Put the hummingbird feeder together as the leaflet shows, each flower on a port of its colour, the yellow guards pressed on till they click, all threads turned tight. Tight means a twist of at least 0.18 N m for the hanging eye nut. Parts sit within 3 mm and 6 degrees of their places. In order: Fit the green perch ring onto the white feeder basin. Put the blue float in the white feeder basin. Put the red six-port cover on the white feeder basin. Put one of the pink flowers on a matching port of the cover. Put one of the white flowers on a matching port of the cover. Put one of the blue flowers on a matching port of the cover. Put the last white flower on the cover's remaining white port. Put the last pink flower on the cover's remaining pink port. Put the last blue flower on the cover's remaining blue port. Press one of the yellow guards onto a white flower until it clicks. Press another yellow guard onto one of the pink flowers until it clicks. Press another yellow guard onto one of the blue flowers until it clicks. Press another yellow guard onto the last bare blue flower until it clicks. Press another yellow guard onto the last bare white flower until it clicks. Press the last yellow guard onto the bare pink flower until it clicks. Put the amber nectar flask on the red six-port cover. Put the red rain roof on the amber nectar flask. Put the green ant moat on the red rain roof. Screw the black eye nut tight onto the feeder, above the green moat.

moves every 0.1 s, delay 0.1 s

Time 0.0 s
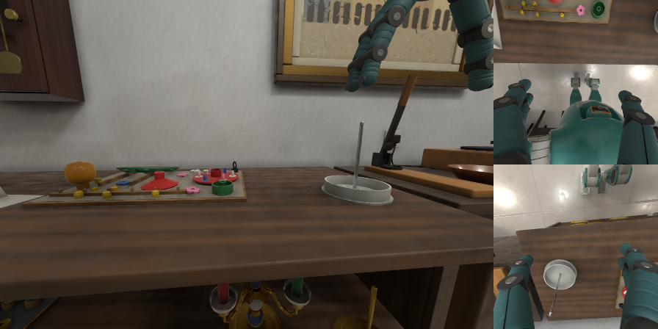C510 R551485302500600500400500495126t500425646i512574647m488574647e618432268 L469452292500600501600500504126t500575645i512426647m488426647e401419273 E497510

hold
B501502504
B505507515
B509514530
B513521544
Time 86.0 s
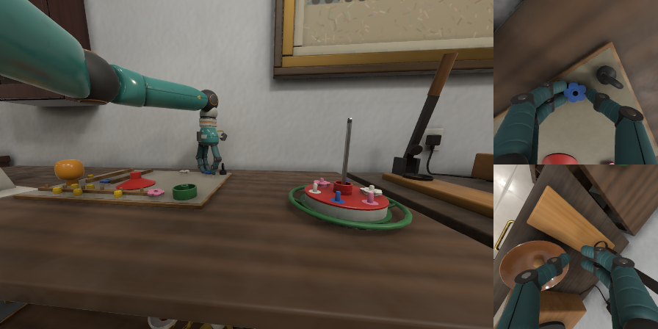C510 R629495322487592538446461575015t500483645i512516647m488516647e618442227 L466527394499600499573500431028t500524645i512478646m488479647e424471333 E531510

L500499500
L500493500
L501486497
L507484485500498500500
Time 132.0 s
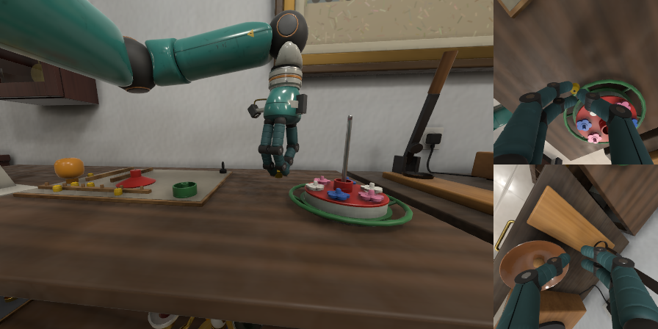C510 R630494324487592538446461575015t500483645i512516647m488516647e620442229 L522514331500600499567501574002t500510645i512487647m488495644e444466338 E531510

L536500496501494500500t500497499m500498501
L525499497501496500500t500497499i500507497
L515499498500498499500t500497499
L508500500500499499500t500498499m500499500
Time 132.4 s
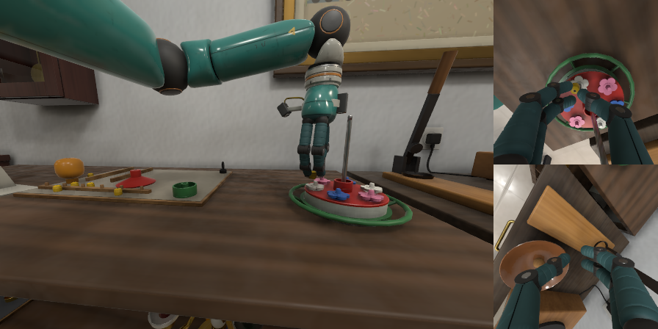C509 R630495324487592538446461575015t500483645i512516647m488516647e620442229 L536514329500600499562501579003t500511645i512487647m488494645e461467338 E531510

L505500500500499499500i500506498
Lm500498500
Li500506498m500499501
Lt500495498i500507497m500501500
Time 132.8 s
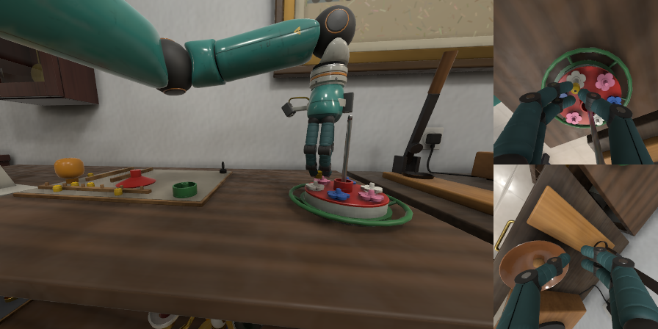C510 R630494324487592538446461575015t500483645i512516647m488516647e620442229 L538514329501600499561500580004t500512645i512488647m488492645e463467337 E531510

Lt500494498i500508497
hold
L499503502499500500500t500495498
L497505504498500500500t500496499i500507498
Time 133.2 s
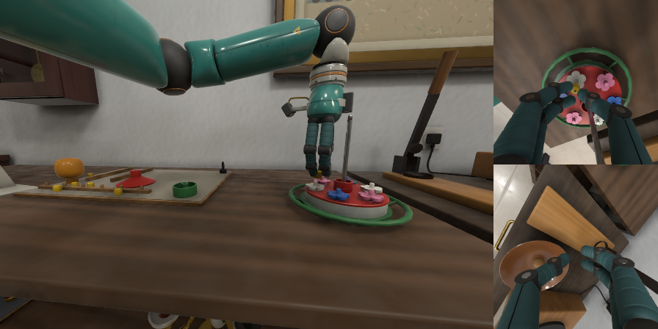C510 R630494324487592538446461575015t500483645i512516647m488516647e620442229 L538514329501600499561500579003t500511645i512488647m488493645e463467337 E531510

L498505503t500497499i500506498m500499500
L499504501
L500504500t500498499i500505498m500498501
L500504500
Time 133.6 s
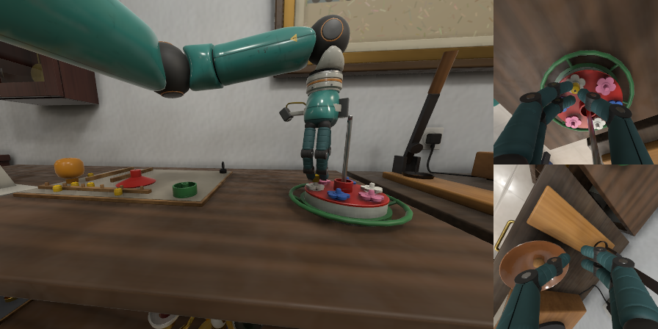C510 R630495324487592538446461575015t500483645i512516647m488516647e620442229 L537516330501600497561501579004t500511646i512488647m488493645e462468337 E531510

L500504499
L500504499t500498499
L500503500
L500503500
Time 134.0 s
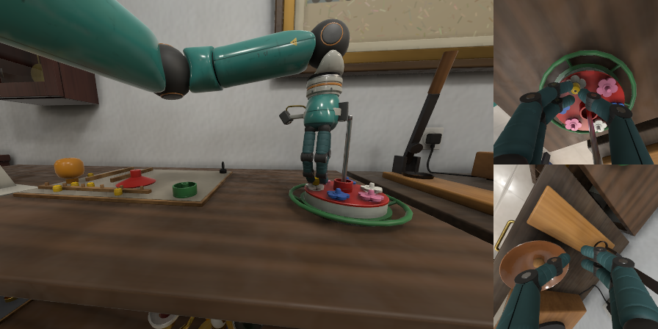C510 R630494324487592538446461575015t500483645i512516647m488516647e620442229 L537517330501600497561501579005t500512646i512488647m488492646e462469337 E531510

L500504500t500496499
L500505500i500506498m500501499
L500505500t500495498
L500506500
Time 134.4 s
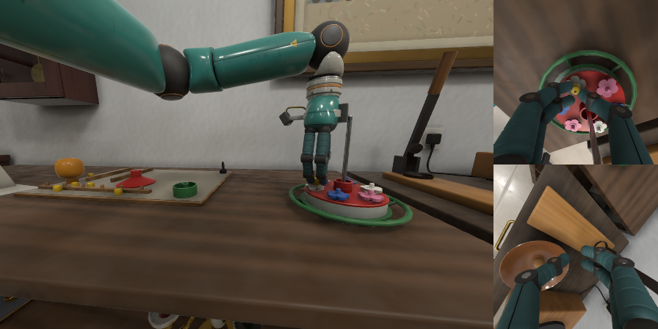C509 R630494324487592538446461575015t500483645i512516647m488516647e620442229 L537518330501600498561501580004t500512645i512488646m488492645e462469338 E531510

L500506500m500501500
L500507500t500495498i500508497m500502499
Lt500493498i500510497m500503499
hold
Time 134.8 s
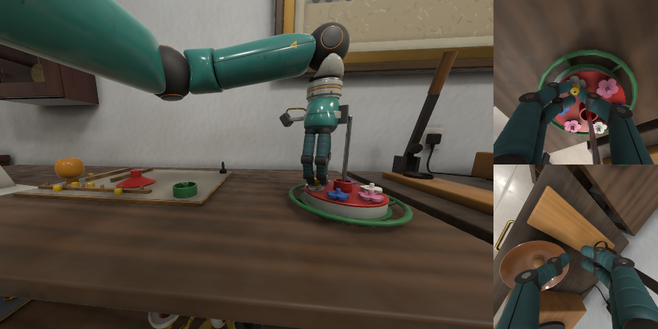C509 R630494324487592538446461575015t500483645i512516647m488516647e620442229 L537519330502600498561501580003t500511645i512487646m488494644e462470338 E531510

Lt500492497i500511496m500502499
hold
L499505500t500494498i500510497
L498502501m500499500
L497499503
L497498503
L498497502
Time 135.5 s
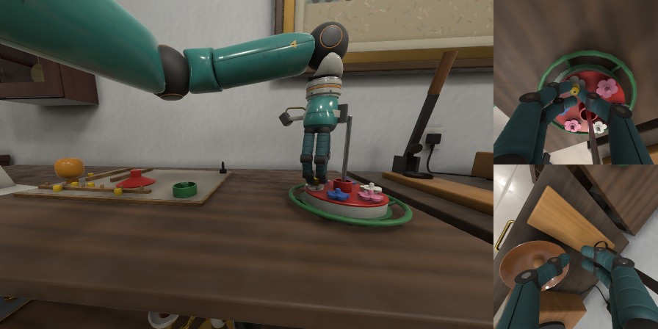C509 R630495324487592538446461575015t500483645i512516647m488516647e620442229 L537518330501600497561501579002t500511645i512488646m488495644e462469338 E531510

Li500508497m500499501
L499498501t500495498i500507497
L499498500m500499501
Lt500496499i500506498m500499501
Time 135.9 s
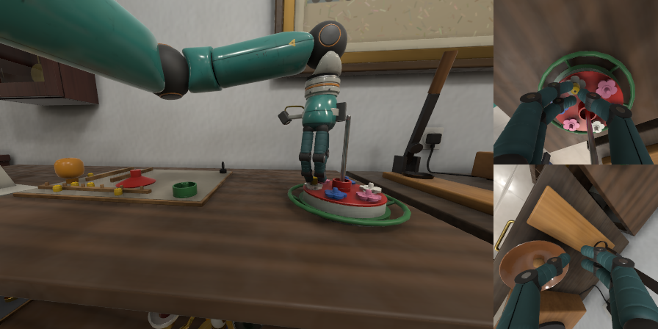C510 R630494324487592538446461575015t500483645i512516647m488516647e620442229 L537517331501600497561501579003t500511645i512488647m488494644e461469338 E531510

L500499500t500497499m500498501
Li500505499
Lt500498499i500504499
L500501500t500499500i500501500m500501500
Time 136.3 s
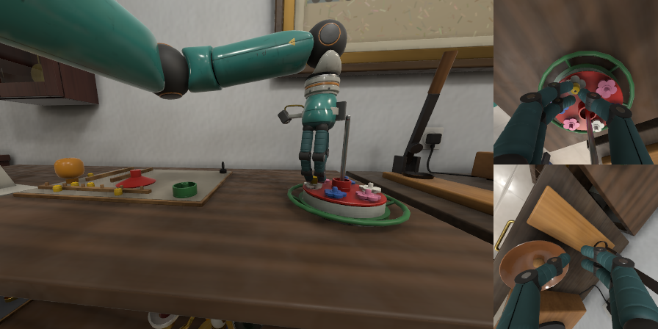C510 R630494324487592538446461575015t500483645i512516647m488516647e620442229 L537517331501600497561501579004t500512646i512488647m488493645e461469338 E531510

L500502500t500501500i500499500m500500499
L500502500t500502500i500498500m500498500
L500501500t500503500i500497499m500496500
Lt500505499i500496499m500495500
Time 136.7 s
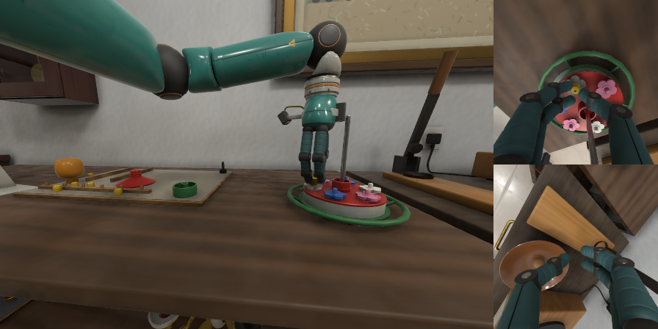C510 R630494324487592538446461575015t500483645i512516647m488516647e620442229 L536517331501600497561501579007t500513646i512487647m488492645e461469338 E531510

Li500495500m500494501
Li500498500m500494501
L500499500t500501500
L498493501
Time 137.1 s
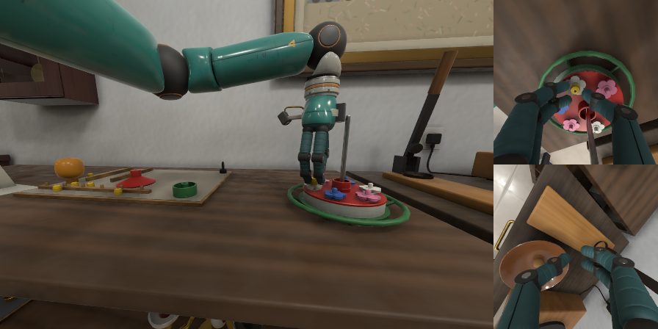C510 R630494324487592538446461575015t500483645i512516647m488516647e620442229 L536518331501600497561501579016t500518645i512483647m488486646e461469338 E531510

L495488503500501500500
L484490509500504501500e484491501
L471495517500508501500
L460499523500511500500m500499500
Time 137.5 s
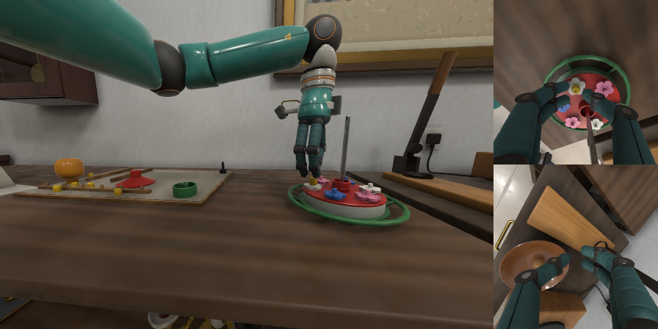C510 R630495324487592538446461575015t500483645i512516647m488516647e620442229 L533514333501600498563501578018t500518645i512483647m488484646e458467338 E531510

L453501527500513500500
L450500528500513500500
L450500528500513500500
L449500529500514500500
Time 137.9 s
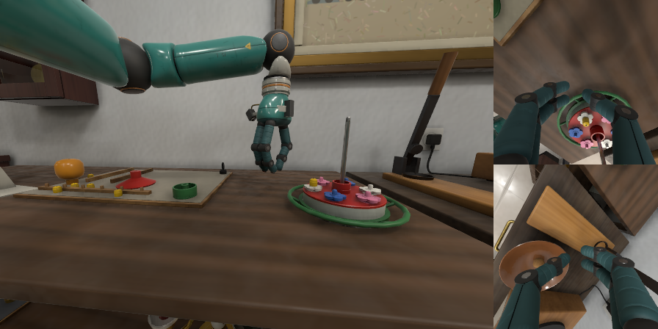C510 R630495324487592538446461575015t500483645i512516647m488516647e620442229 L514514344501600498576501565018t500518645i512483647m488483646e440466337 E531510

L449500528500514500500
L448501527500514500500
L449500527501513500500e464488485
L447500527501513501500
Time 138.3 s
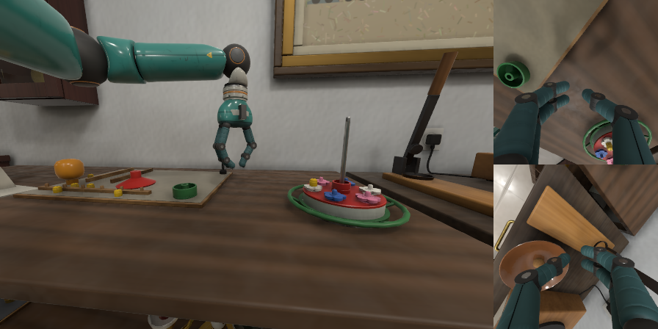C510 R630495324487592538446461575015t500483645i512516647m488516647e620442229 L492515356501600498587501548018t500518645i512483647m488483646e421464332 E531510

L447501525500514500500
L447502524500514500500
L447501523500514500500
L446501521500514500500
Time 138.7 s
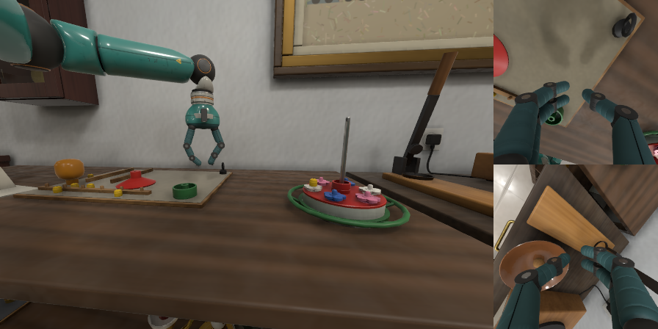C510 R630495324487592538446461575015t500483645i512516647m488516647e620442229 L469515367500600498595500530018t500518645i512483647m488483646e407459325 E531510

L445501519501514500500
L444501517500514500500
L443501515500513500500
L443502512500513500500
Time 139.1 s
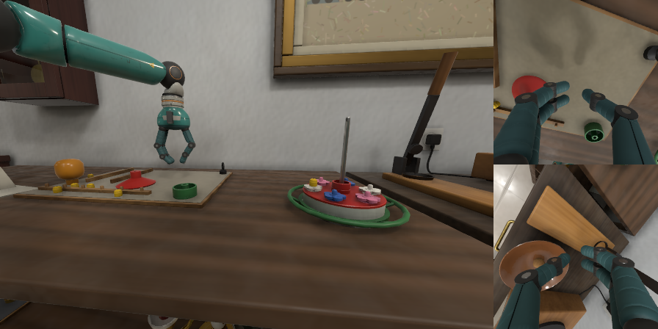C510 R630495324487592538446461575015t500483645i512516647m488516647e620442229 L445516376500600498600500510018t500518645i512483647m488483646e398455318 E531510

L443502509501513500500
L443502506501513500500
L442502502500513500500
L441503499500513501500
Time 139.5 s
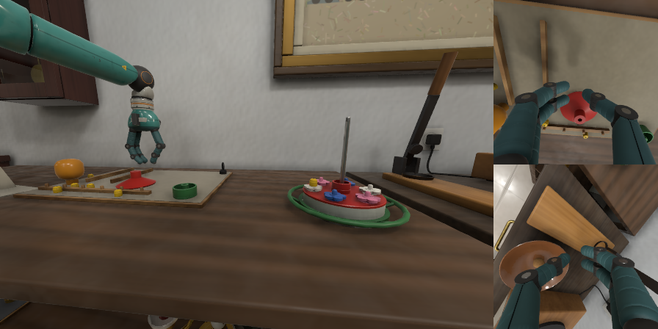C510 R630495324487592538446461575015t500483645i512516647m488516647e620442229 L420516380500600499600500491018t500518645i512483647m488483646e393451311 E531510

L443503497500512500500
L445503495500511500500
L449503494500510500500
L458502494500508500500
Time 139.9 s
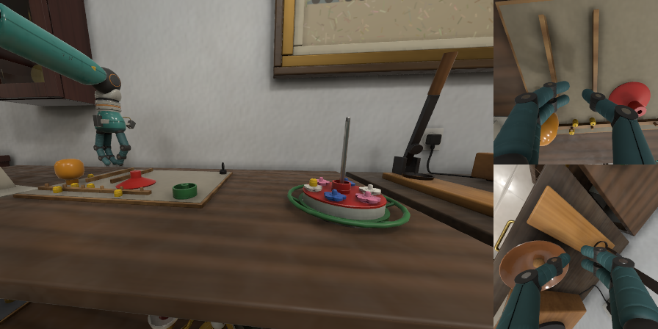C510 R630495324487592538446461575015t500483645i512516647m488516647e620442229 L394518379500600499596500473018t500518645i512483647m488483646e390447306 E531510

L467501495500506501500
L478501496500505501500
L487501497
L493501499500501500500
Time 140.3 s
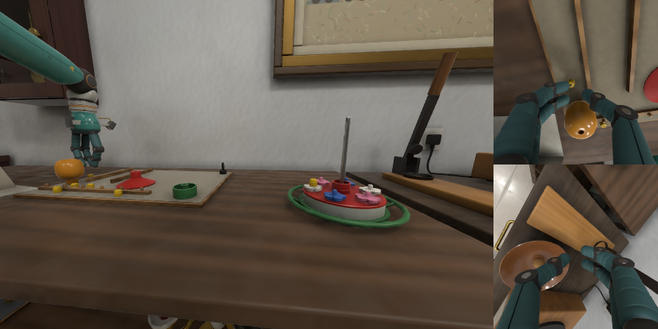C509 R630495324487592538446461575015t500483645i512516647m488516647e620442229 L380519377499600499593500463018t500518645i512483647m488483646e389446304 E531510

L496501500500501500500
hold
L500500500
hold
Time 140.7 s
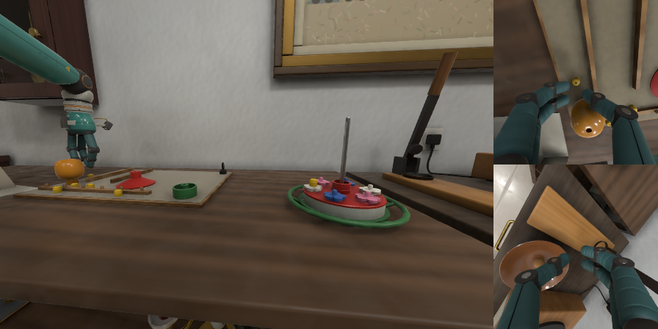C510 R630495324487592538446461575015t500483645i512516647m488516647e620442229 L377519376499600499593500462018t500518645i512483647m488483646e389446304 E531510

hold
L499509499
L499518498
L500520499
L500515500
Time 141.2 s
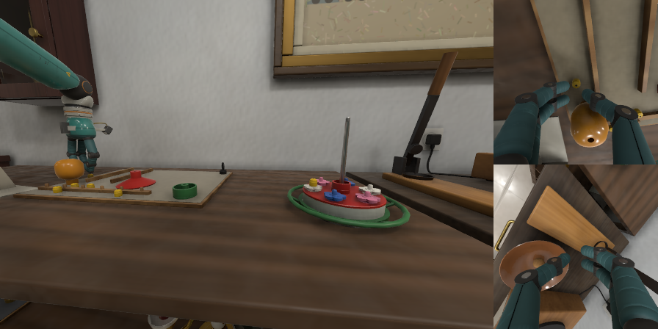C509 R630495324487592538446461575015t500483645i512516647m488516647e620442229 L377524376499600499593500462018t500518645i512483647m488483646e389447305 E531510

L500510500
L500505499
L500502500
hold
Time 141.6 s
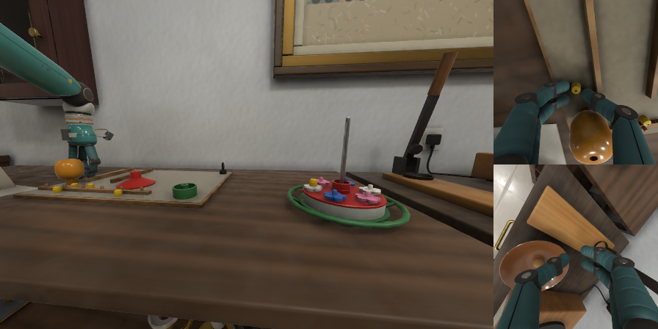C510 R630495324487592538446461575015t500483645i512516647m488516647e620442229 L377528376499600499592500462018t500518645i512483647m488483646e389448305 E531510

hold
L500500500
Lt500496500i500504500m500503500
Lt500495500i500505500m500504500
Lt500495500i500505500
L500499500t500496500i500504500m500504500
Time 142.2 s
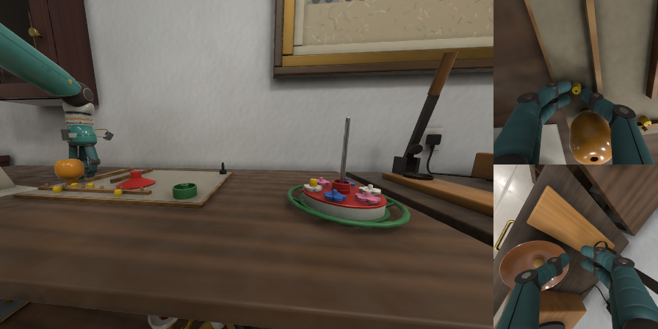C510 R630495324487592538446461575015t500483645i512516647m488516647e620442229 L377528376499600499593500462012t500515645i512486647m488486646e389448306 E531510

Lt500496498i500504498m500502499
Lt500488494i500510495m500508496
Lt500481490i500516493m500513494
Lt500483491
